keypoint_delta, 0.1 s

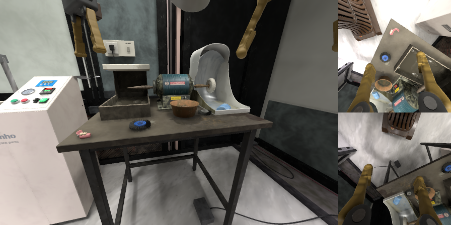R 182 -39 199, 0 100 0, -83 0 55, 100. L -225 -66 357, -1 100 -2, -83 0 55, 100. Camera 180, 0 32 95, 100 1 0

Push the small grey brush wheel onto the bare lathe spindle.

R500501500 L513505504511501502496498502
